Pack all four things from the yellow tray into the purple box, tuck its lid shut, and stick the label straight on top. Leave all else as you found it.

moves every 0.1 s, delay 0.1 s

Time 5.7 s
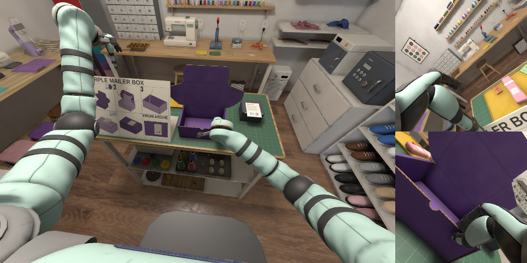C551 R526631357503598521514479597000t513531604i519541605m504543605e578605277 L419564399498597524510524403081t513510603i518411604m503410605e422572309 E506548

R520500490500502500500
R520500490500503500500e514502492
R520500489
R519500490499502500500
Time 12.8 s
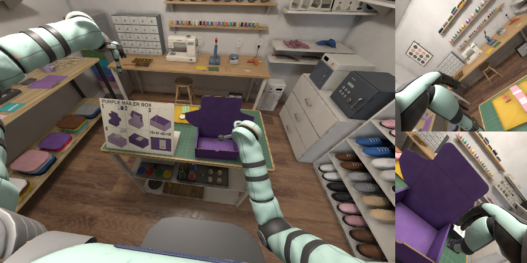C549 R546622351504598520521480596030t512518604i518560605m503560605e559620259 L420565404498597524510524404081t513510603i518411604m503410605e400531301 E506548

L500498498e508482500
hold
hold
hold
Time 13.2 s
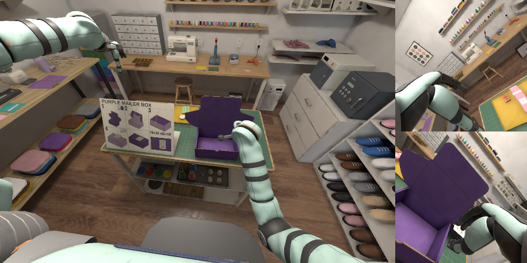C549 R546622351504598520521480596030t512518604i518560605m503560605e558620259 L420565404498597524510524404081t513510603i518411604m503410605e402523300 E506548

E508501
E532503
E564506
E593509
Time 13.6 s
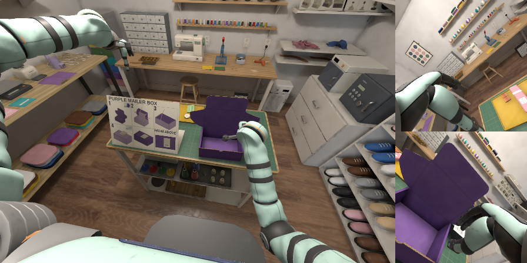C549 R554622348506598519528480594030t512518604i518560605m503560605e561620254 L433565410499597524503524403081t513510603i518411604m503410605e408523307 E511549

E607510
E601509
E575507
hold
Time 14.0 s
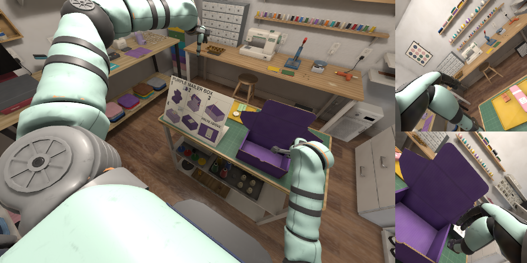C551 R600621316513598515565480573030t512518604i518560605m503560605e566619229 L516564423510597522462524411081t513510603i518411604m503410605e450522341 E535551

hold
hold
hold
hold
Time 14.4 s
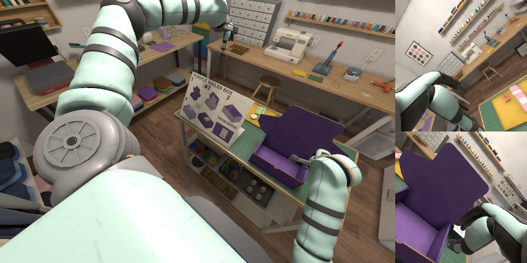C552 R608621306515598514572480566030t512518604i518560605m503560605e566619222 L536564421512597521453524415081t513510603i518411604m503410605e462522346 E541552

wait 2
B500501499
B499504494
B497508487
B496513479
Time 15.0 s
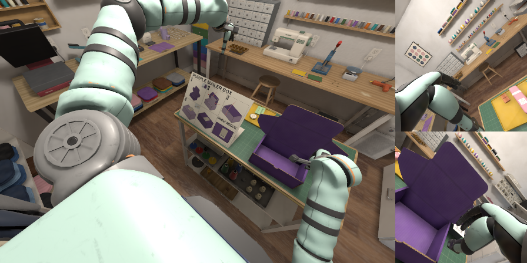C552 R608621306514598514572480566030t512518604i518560605m503560605e566619223 L535564421512597521453524415081t513510603i518411604m503410605e461522345 E541552

B495518472
B494523465
B493527458
B492531451
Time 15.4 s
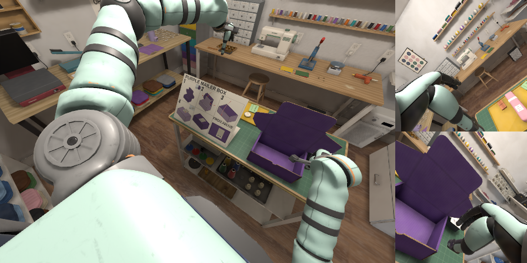C552 R608621306515598514572480566030t512518604i518560605m503560605e567619223 L535563421512597521453524415081t513510603i518411604m503410605e460522345 E541552

B491535446
B491539441
B490542435
B489544431
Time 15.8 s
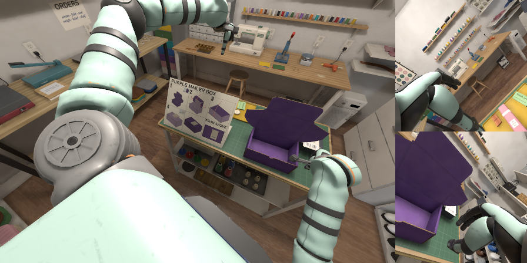C552 R608621306515598514572480566030t512518604i518560605m503560605e568619224 L535563421512597521453524415081t513510603i518411604m503410605e461522344 E541552

B489547428
B489549424
R500499500 B489551421
L500499500 B488552420
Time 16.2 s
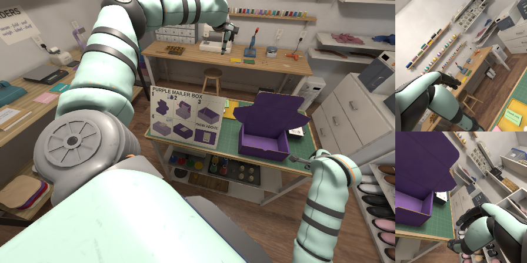C552 R609621306515598514572480566030t512518604i518560605m503560605e569619224 L536563421512597521453524415081t513510603i518411604m503410605e461522344 E541552

B488553419
B488553418
B488553418
B489553418
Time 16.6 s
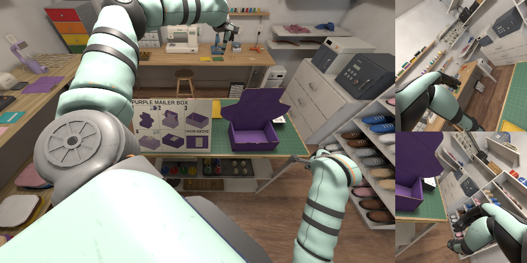C552 R609621306515598514572480566030t512518604i518560605m503560605e570619224 L536564422512597521453524415081t513510603i518411604m503410605e461522343 E541552

B489551420
B489550423
B489548426
B489546429
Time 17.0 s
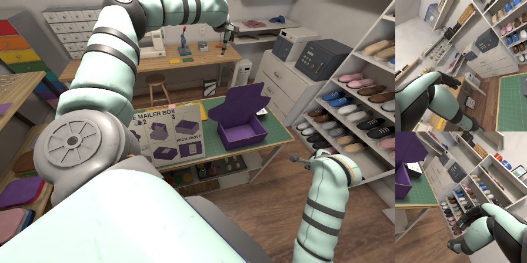C552 R609621306515598514572480566030t512518604i518560605m503560605e569619224 L536564421512597521453524415081t513510603i518411604m503410605e462522343 E541552

B490543433
B490540438
B491537443
B492533449
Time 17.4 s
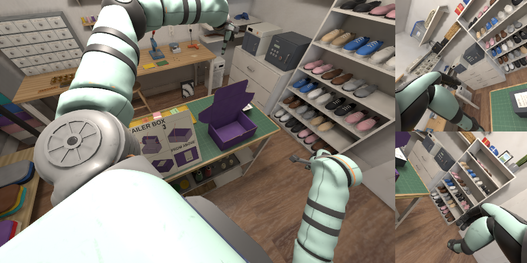C552 R609621306515598514572480566030t512518604i518560605m503560605e569619223 L536564421512597521453524415081t513510603i518411604m503410605e462522344 E541552

B493529455
B493524462
B494520469
B496516476
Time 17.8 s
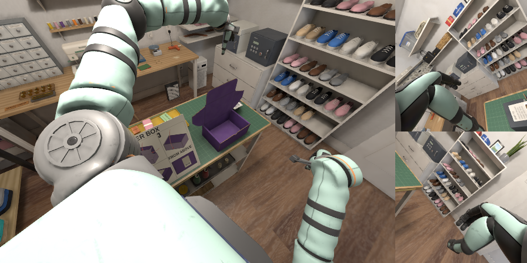C552 R609621306515598514572480566030t512518604i518560605m503560605e568619222 L536564421512597521453524415081t513510603i518411604m503410605e462522344 E541552

B497511483
B498506490
hold
hold
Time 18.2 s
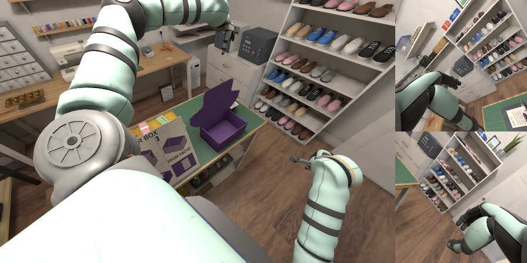C552 R609621306515598514572480566030t512518604i518560605m503560605e567619222 L536564421512597521453524415081t513510603i518411604m503410605e463522345 E541552

hold
hold
hold
L488518493498496501500
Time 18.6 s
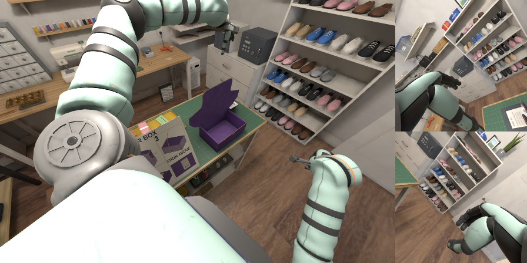C552 R608621306515598514572480566030t512518604i518560605m503560605e566619223 L536564421512597521453524415081t513510603i518411604m503410605e461522346 E541552

L478537488497492501500
L475543486497491501500
L475543486496491502500
L474543486496491502500
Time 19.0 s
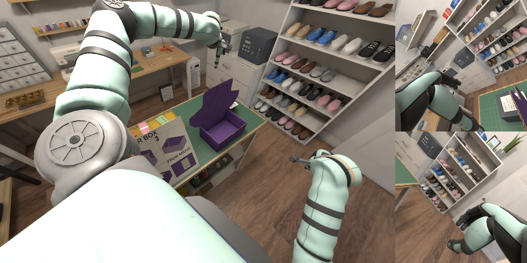C552 R609621306515598514572480566030t512518604i518560605m503560605e566619222 L527580417508598518463520409081t513510603i518411604m503410605e456524346 E541552

L474541485496493502500
L471539485496495502500e486508499
L468538485496497502500e482507497
L465535485497500502500e480509497
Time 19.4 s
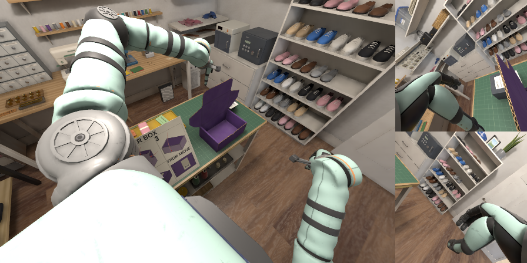C552 R609621306515598514572480566030t512518604i518560605m503560605e566619223 L514599411504599513471514405081t513510603i518411604m503410605e449528345 E541552

L462532485497503502500
L460531484497504501500
L459529484497506501500
L458527484497508501500
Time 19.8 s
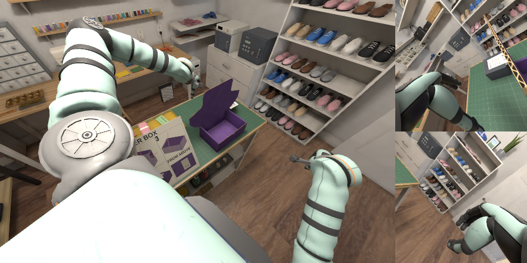C552 R609621306515598514572480566030t512518604i518560605m503560605e566619222 L497614404502600509467509406081t513510603i518411604m503410605e438532343 E541552

L457525485498509501500
L456524485498510501500
L455523484498511501500
L455522484498512501500
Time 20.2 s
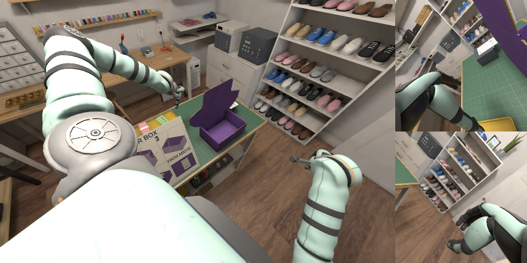C552 R609621306515598514572480566030t512518604i518560605m503560605e567619223 L478626398501600505453505412081t513510603i518411604m503410605e427535338 E541552

L455522484497512501500
L455522484497512501500
L455523484498512501500
L454523484498512501500
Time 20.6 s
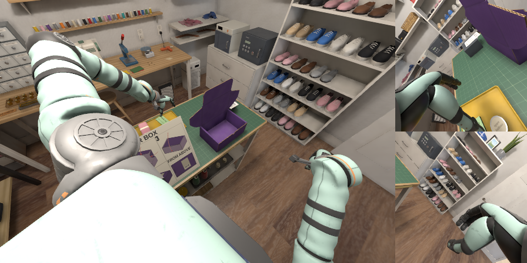C552 R609621306515598514572480566030t512518604i518560605m503560605e567619223 L458636392500600502437501422081t513510603i518411604m503410605e420536333 E541552

L455522484498512501500
L456522484498512501500
L455522484498511501500
L454522485498511501500
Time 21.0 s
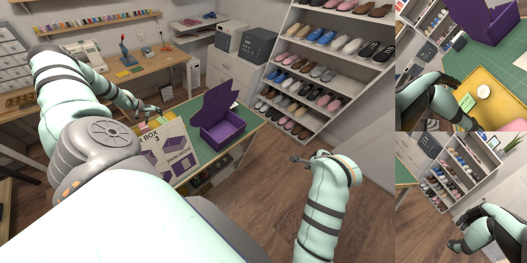C552 R609621306515598514572480566030t512518604i518560605m503560605e567619223 L438647385499600499424498435081t513510603i518411604m503410605e417541332 E541552

L458520485498511501500
L475512490499507500500
hold
hold
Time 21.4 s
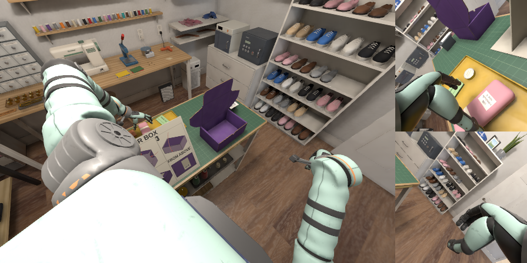C552 R609621306515598514572480566030t512518604i518560605m503560605e567619223 L423654380498600497416497446081t513510603i518411604m503410605e417550332 E541552

hold
hold
hold
L500498499
hold
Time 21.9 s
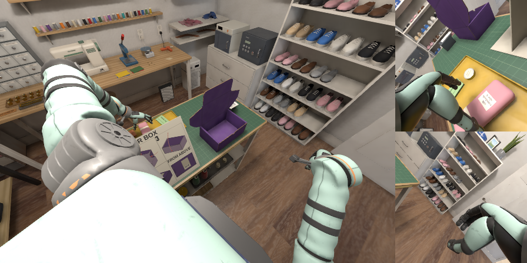C552 R609621306515598514572480566030t512518604i518560605m503560605e567619223 L423654381498600497416496445081t513510603i518411604m503410605e416550332 E541552

hold
hold
L500513500500500501500t500495501i500505501m500505500
L500528501
L500531501t500496501i500505501m500505500
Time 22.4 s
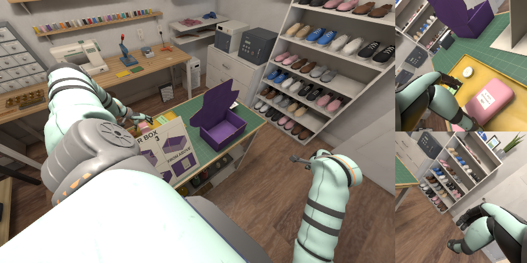C552 R609621306515598514572480566030t512518604i518560605m503560605e567619223 L423659381497600496416496446081t513508604i518414605m503413605e417553333 E541552

L500527500500500500500t500494500i500505500m500505500
L500521498t500494500i500505500m500505500
L500514498i500504500m500505500
L500506498t500495500i500504500m500505500
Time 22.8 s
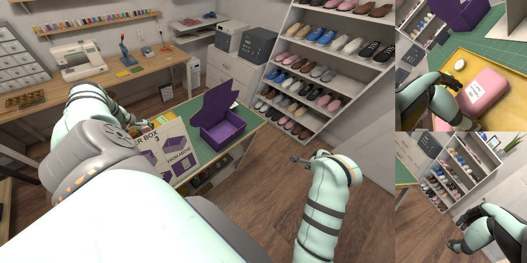C552 R609621306515598514572480566030t512518604i518560605m503560605e567619222 L423670381498600496416496446069t513501604i518420605m504419605e421566333 E541552

Lt500495500i500504500m500505500
Lt500494500i500504500m500505500
Lt500495500i500504500m500505500
Lt500495500i500504500m500505500
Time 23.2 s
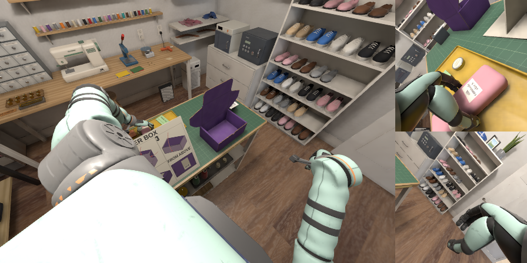C552 R609621306515598514572480566030t512518604i518560605m503560605e567619223 L423671381497600496416496446058t513496604i518425605m504425605e422569333 E541552

Lt500495500i500505500m500505500
Lt499500500i500504500m500502500
Lt500497500i500501500m500501500
Lt500490500i500504500m500502500
Lt501483499i500508500m500504500
Lt501482498i500510499m500505499
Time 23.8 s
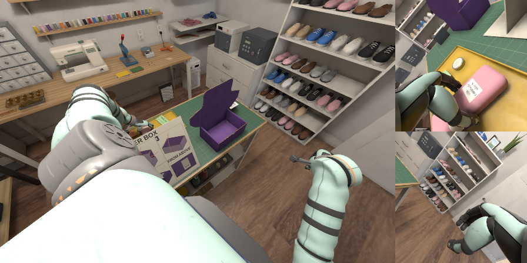C552 R609621306515598514572480566030t512518604i518560605m503560605e567619223 L423671381497600496416496446052t513493605i518428605m504427605e422569333 E541552

Lt501483498i500511499m500507499
Li500512499m500508499
L500497499
L500493499
L501479499
L502465500501498500500
